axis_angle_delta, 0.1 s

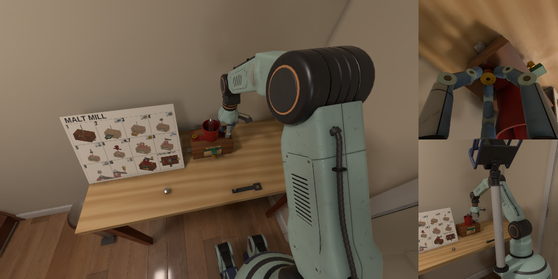R 528 18 907, 1 0 -100, -34 94 -1, 23, tips 0 -20 147, 17 10 147, -17 10 147. Base. Camera 51 196 1458, 62 -12 -77, -19 -98 0

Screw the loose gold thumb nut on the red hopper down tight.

position: 0.0 0.0 0.0; gripper: 0.6; thumb: 0.0 0.8 -0.4; index: -1.1 -0.6 -0.6; middle: 1.1 -0.6 -0.6
base: 0.0 0.0 0.0
